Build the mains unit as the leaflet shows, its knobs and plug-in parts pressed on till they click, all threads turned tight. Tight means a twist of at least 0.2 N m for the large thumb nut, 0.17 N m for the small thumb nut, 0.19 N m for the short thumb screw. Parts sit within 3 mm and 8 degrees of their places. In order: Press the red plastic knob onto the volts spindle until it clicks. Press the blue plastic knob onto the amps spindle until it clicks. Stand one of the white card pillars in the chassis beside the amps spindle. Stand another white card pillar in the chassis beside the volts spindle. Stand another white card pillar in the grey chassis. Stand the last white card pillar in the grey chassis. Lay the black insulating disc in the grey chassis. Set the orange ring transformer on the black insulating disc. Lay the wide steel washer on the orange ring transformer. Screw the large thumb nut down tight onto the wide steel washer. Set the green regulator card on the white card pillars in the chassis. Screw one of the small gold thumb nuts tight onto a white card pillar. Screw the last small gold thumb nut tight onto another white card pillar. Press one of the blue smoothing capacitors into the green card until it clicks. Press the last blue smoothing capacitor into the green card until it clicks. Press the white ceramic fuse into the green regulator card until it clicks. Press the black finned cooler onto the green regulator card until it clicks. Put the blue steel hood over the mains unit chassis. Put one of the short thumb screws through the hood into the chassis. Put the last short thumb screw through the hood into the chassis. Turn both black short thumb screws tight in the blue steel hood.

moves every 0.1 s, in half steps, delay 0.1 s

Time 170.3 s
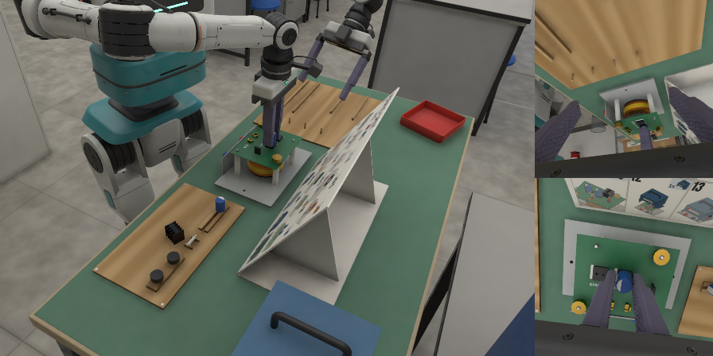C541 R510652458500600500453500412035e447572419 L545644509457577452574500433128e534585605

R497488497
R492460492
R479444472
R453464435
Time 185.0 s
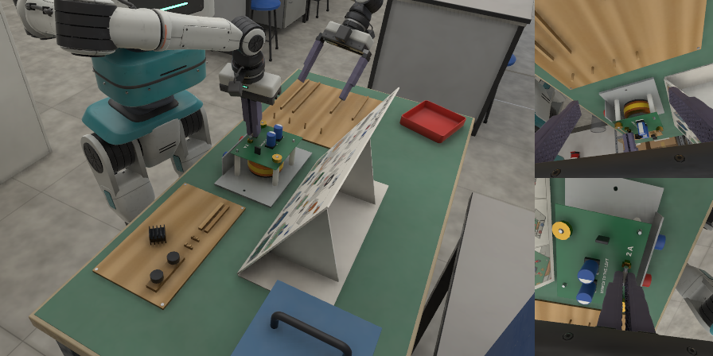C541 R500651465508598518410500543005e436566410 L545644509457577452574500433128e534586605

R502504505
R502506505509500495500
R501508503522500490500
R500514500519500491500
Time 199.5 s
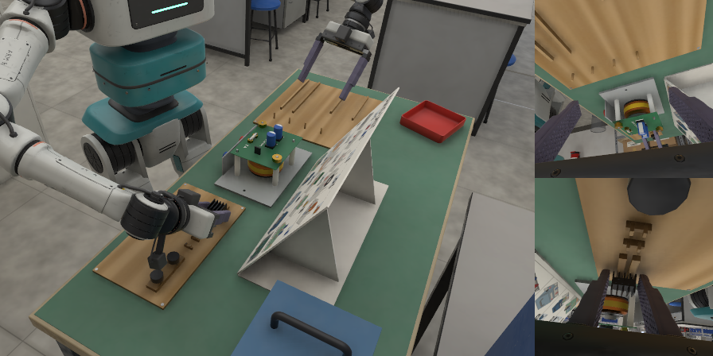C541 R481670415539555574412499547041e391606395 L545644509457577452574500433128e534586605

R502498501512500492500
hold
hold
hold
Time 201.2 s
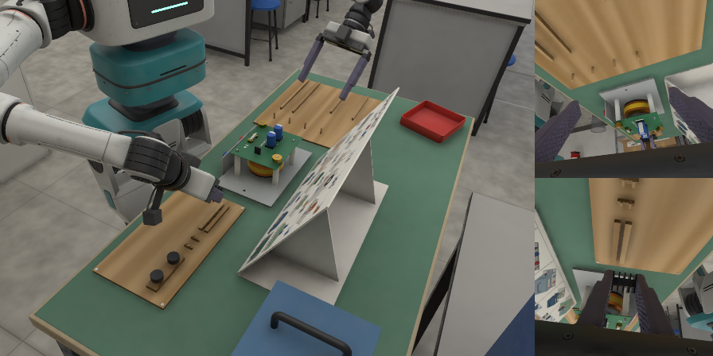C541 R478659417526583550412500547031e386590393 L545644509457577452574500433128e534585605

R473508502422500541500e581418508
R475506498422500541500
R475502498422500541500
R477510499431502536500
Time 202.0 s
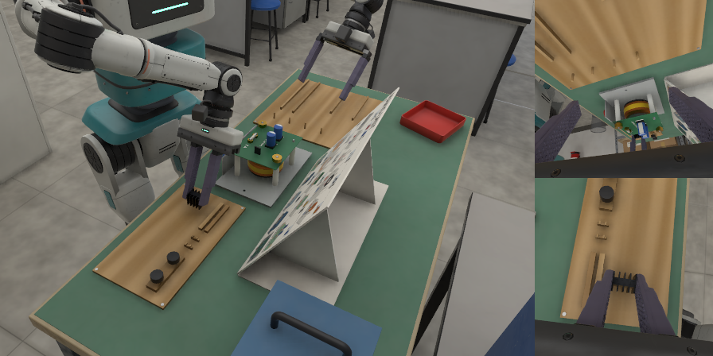C541 R469667418478588459412500547031e431571405 L545644509457577452574500433128e534586605

R497522501
R500514500
hold
hold
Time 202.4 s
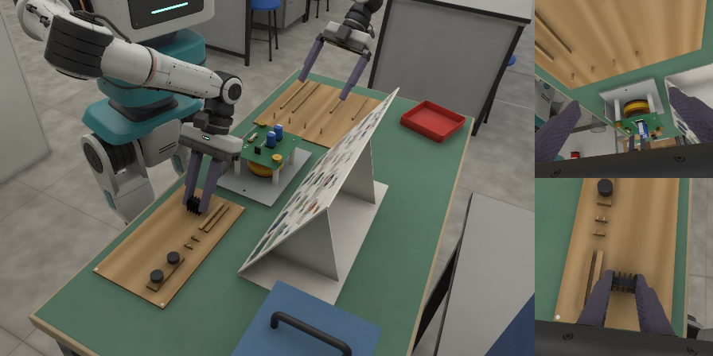C541 R468670418478588459412500547031e432573405 L545644509457577452574500433128e534586605

hold
R499500502500500500511
hold
R500500500
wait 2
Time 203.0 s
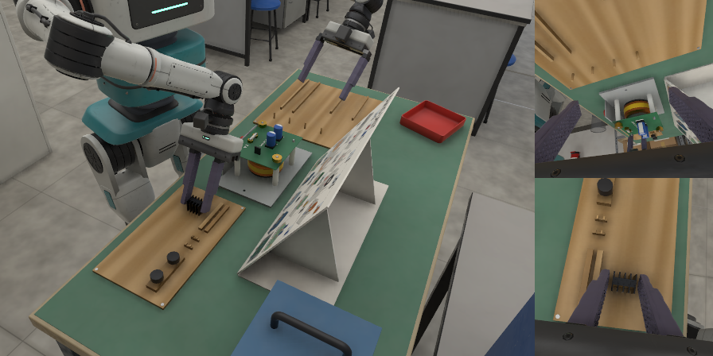C541 R468670418478588459412500547042e432573405 L545644509457577452574500433128e534586605

hold
R500500500509500495500
R501502503522500488500
R501504503534500481500
R501504503544500477500
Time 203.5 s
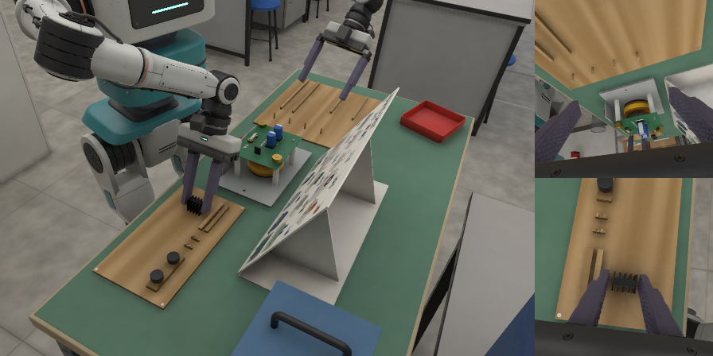C541 R469670418482592466412500547042e427573402 L545644509457577452574500433128e534586605

R501504503544500477500
R501504503536500480500e418514474
R501502503525500487500
hold
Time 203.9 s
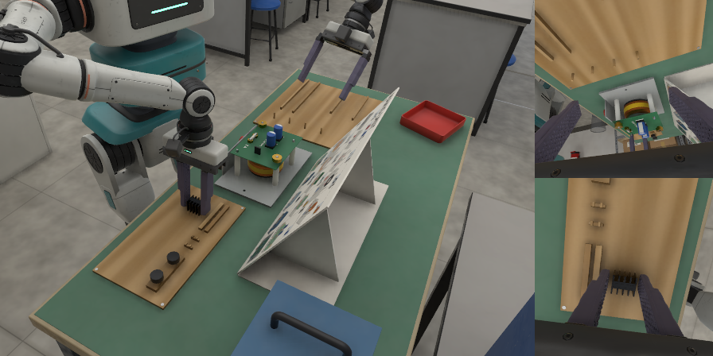C541 R469671418497600495412500547042e406576394 L545644509457577452574500433128e534585605

hold
hold
hold
R500500500500500500460
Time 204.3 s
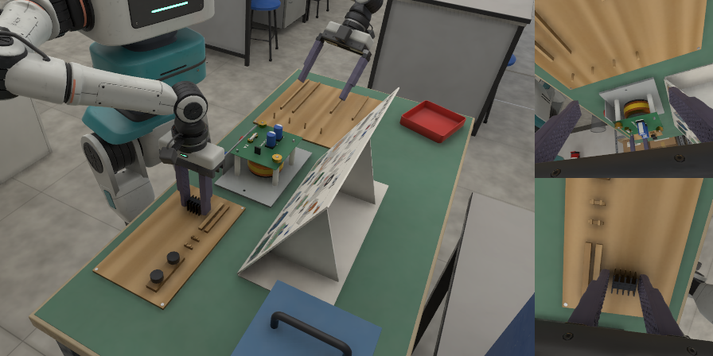C541 R469671419500600500412500547042e403577394 L545644509457577452574500433128e534585605

R500500500500500500460
R500500500500500500460
hold
R500502500500500500490
R500500500500500500490
R503486503500500500490
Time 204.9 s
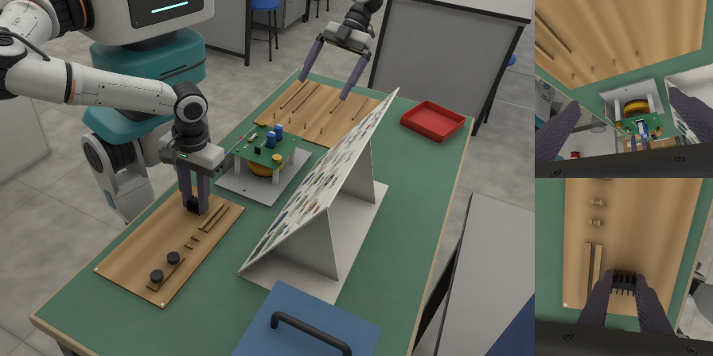C541 R469671419500600500412500547031e403577394 L545644509457577452574500433128e534585605

R510462508
R525444523
R551440545
R566442560
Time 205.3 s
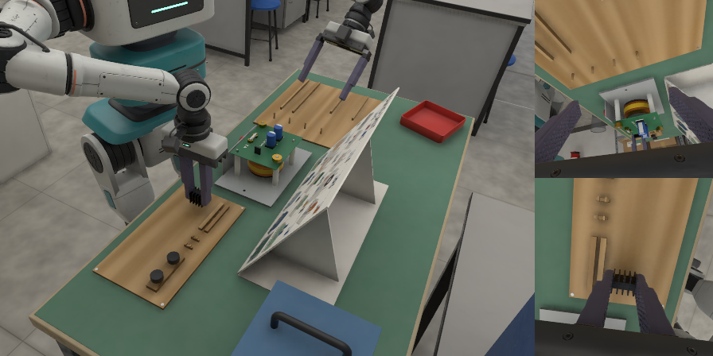C541 R472664421500600500412500547031e405574394 L545644509457577452574500433128e534585605

R573444565e579468533
R572446567
R572446567
R571450564
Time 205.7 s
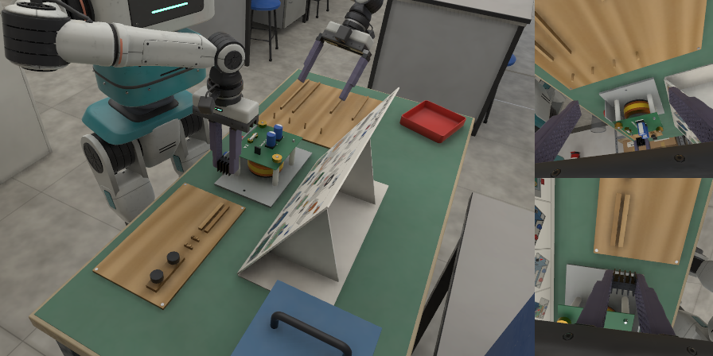C541 R487652435500600500412500547031e422567401 L545644509457577452574500433128e534586605

R568456561
R553476546500498500500
R530508526
R511524509501500498500
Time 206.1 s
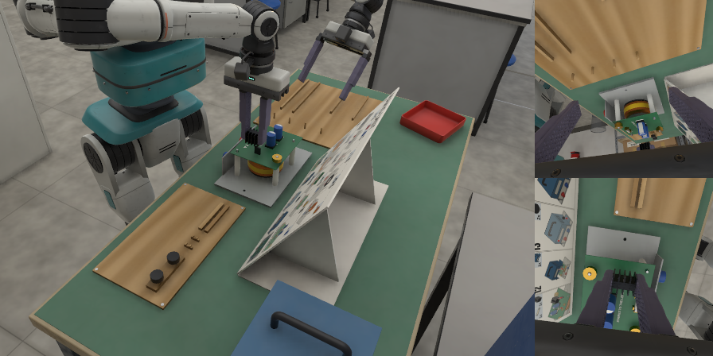C541 R501643447499600500412499547031e437564411 L545644509457577452574500433128e534586605

hold
hold
hold
R499506497523500501500
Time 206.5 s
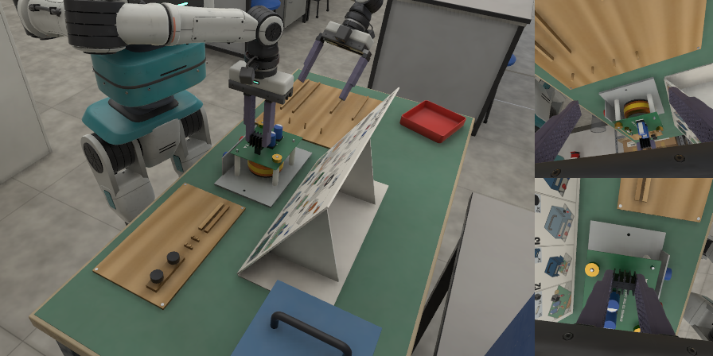C541 R502646448500600500412500547031e438566412 L545644509457577452574500433128e534586605

R499510493542500502500
R499512491536500502500
R499510497518500499500
R500508506506500500500
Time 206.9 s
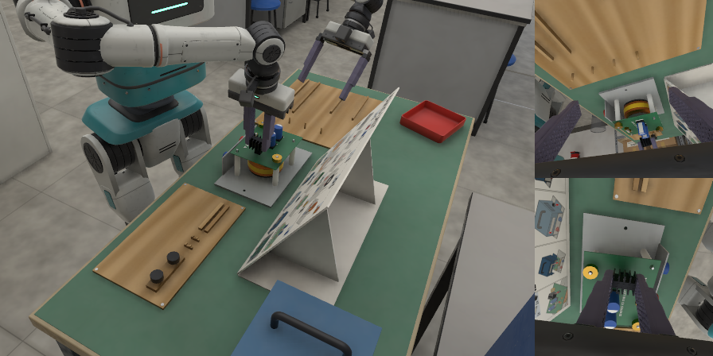C541 R502647447499598521412489545031e433573406 L545644509457577452574500433128e534586605

R497508512499500502500
R496510509484500502500
R497512507470500500500
R498512504468500500500e527462529
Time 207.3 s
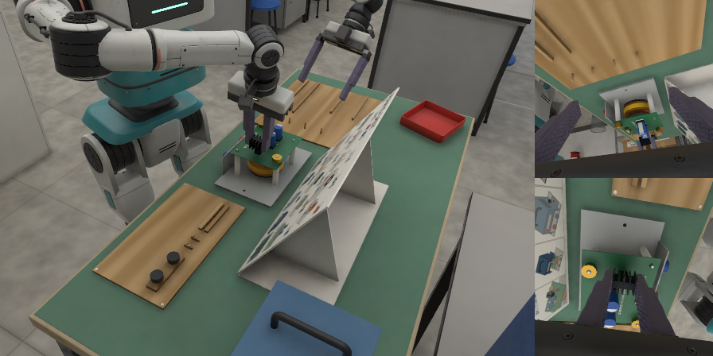C541 R502648448499598520412490546031e433573407 L545644509457577452574500433128e534586605

R500516500474500500500
R501520498485500500500
R499520497
R498520499
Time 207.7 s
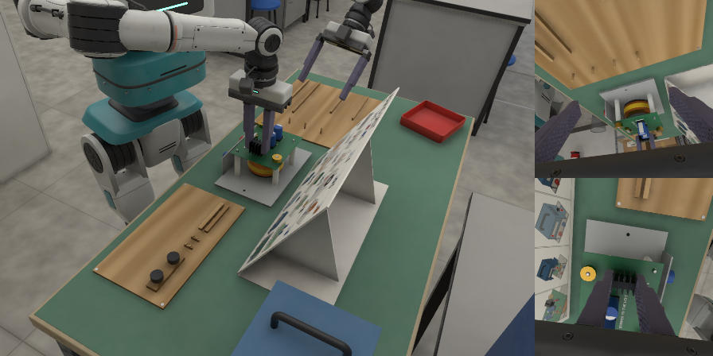C541 R502652449500600500412500547031e439568412 L545644509457577452574500433128e534585605

R498526499
R498534499
R498538499
R498540499
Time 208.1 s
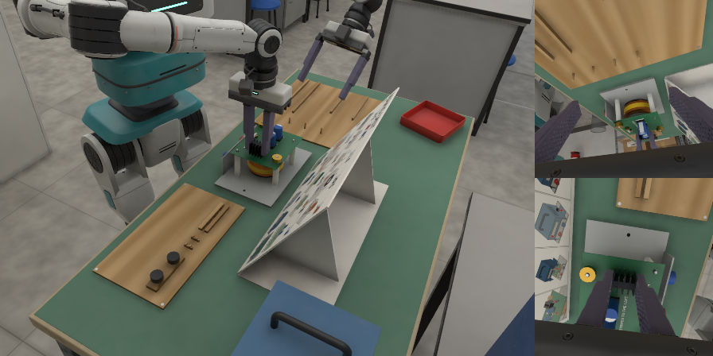C541 R502652449500600500412500547031e439569412 L544644509457577452574500433128e534585605

R498538499
R498530499
R498520499
R498512499
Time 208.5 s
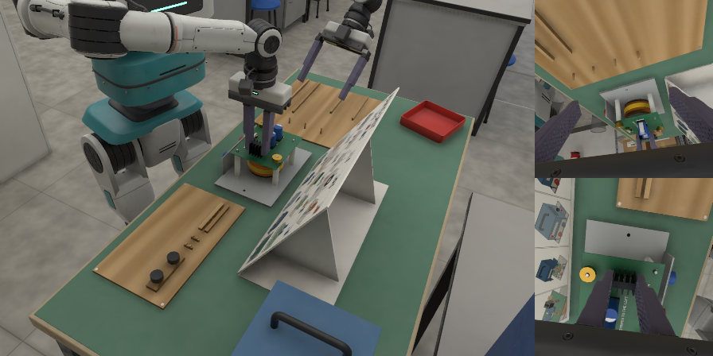C541 R502652449500600500412500547031e439569412 L544644509457577452574500433128e534586605

R498504499
hold
hold
hold
hold
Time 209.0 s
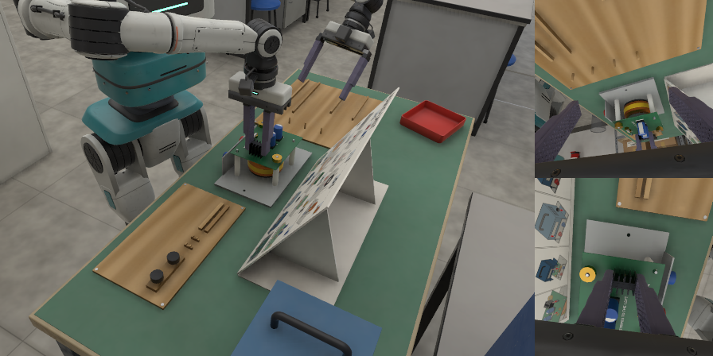C541 R502652449500600500412500547031e439568412 L545644509457577452574500433128e534586605

R500500500500500500500
hold
hold
hold
R500500500500500500510
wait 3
R500498500
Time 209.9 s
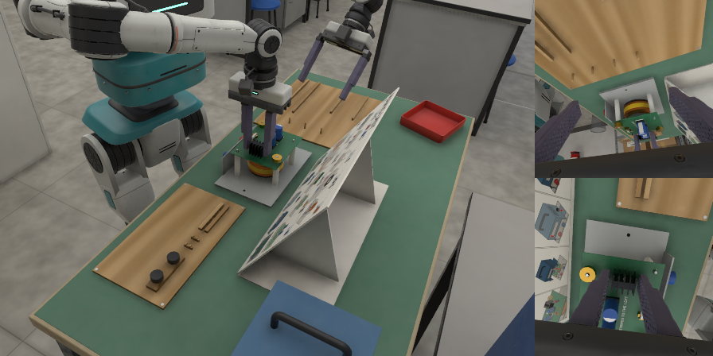C541 R502652449500600500412500547041e439568412 L545644509457577452574500433128e534586605

R497476492500502500500
R493448480501506498500
R484448446502522494500
R469466407506540492500
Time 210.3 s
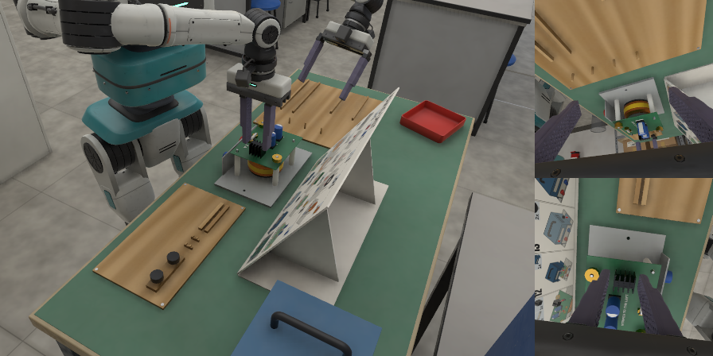C541 R501645445502600500414501551041e436566410 L545644509457577452574500433128e534586605

R461478384505548487500
R460482382504550486500
R460484382501550487500
R462484378499550487500e409496475
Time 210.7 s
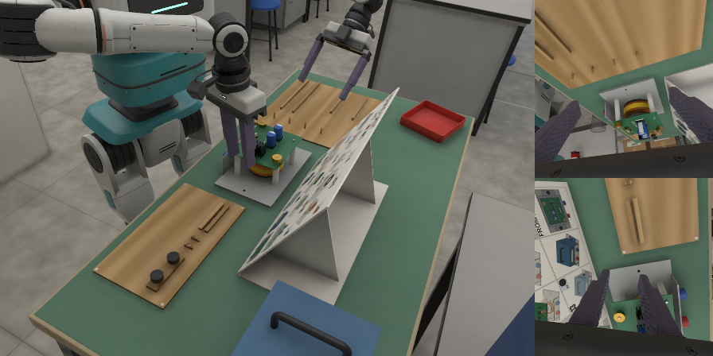C541 R493640421512599501438506578041e416565400 L545644509457577452574500433128e534586605

R462484378499550487500
R462482378497550486500
R460484377496550488500
R460482377494548489500
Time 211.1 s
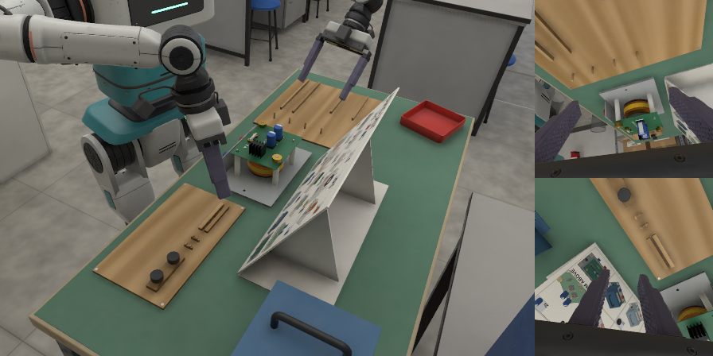C541 R484636394521598494473512595041e397565395 L545644509457577452574500433128e534586605

R461482375492548488500
R459482375492550488500e456500501
R457484374491550490500
R457482374489550491500
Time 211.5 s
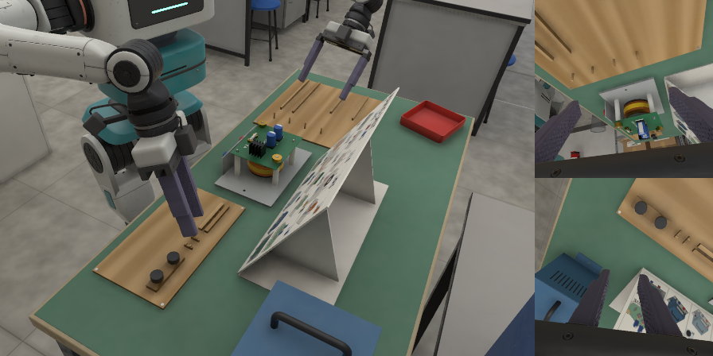C541 R475632367525595481511517598041e385567395 L545644509457577452574500433128e534586605

R456482376489550491500
R456482376489550491500
R457484378488548493500
R461488386487546495500e519492501
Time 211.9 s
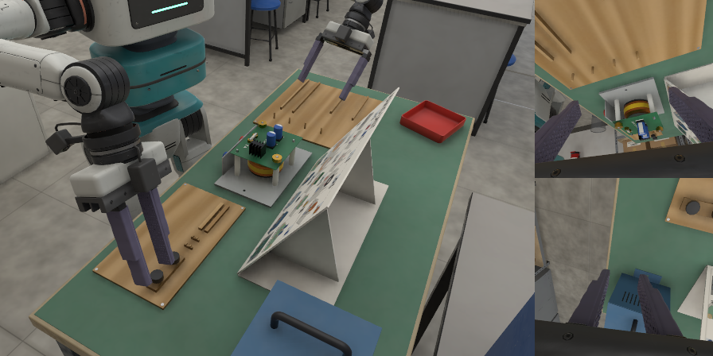C541 R465629339521591465548522585041e382568395 L545644509457577452574500433128e534586605

R472506421490532498500e520498500
R486526460494516500500
R495526485496506500500
R499512497
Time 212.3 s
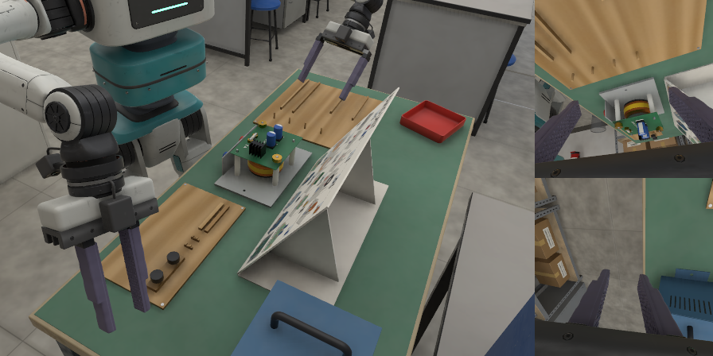C541 R459631325514589456564525572041e386568394 L545644509457577452574500433128e534586605

hold
hold
hold
B503500508
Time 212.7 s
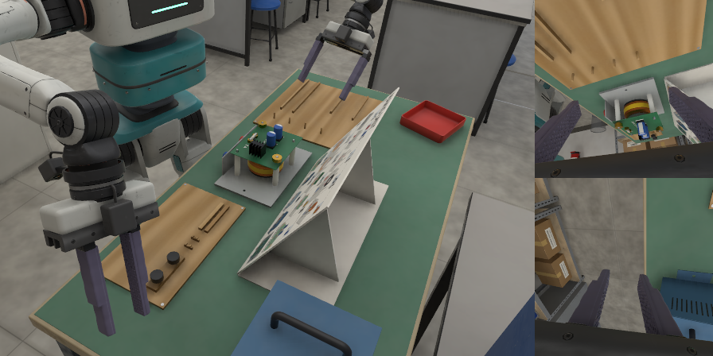C541 R459632325514588455564526572041e386569394 L545644509457577452574500433128e534586605

B508500524
R506500500 B513501542
L504502502 B517501554
B519501558
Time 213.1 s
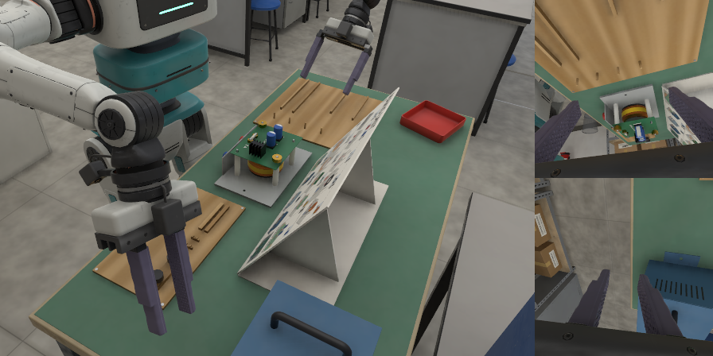C541 R480632326519588457558526578041e397569390 L548644518462577449580500440128e531586611

R500500500500500500500 L499500502 B517501553
B513500540
B507500521
R494500498
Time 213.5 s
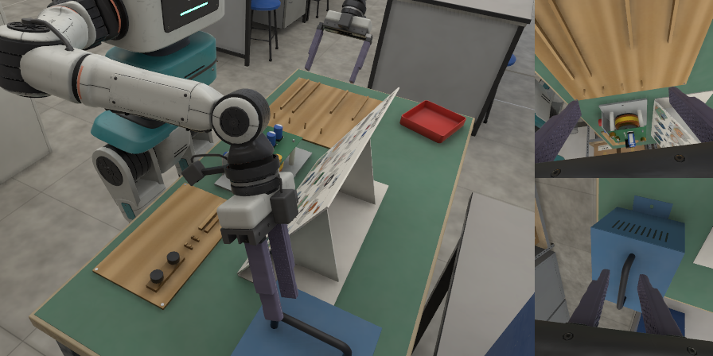C541 R513632332524588460546526585041e424569383 L553644532469577443588500452128e521586622

L499498497
L499500497
hold
hold
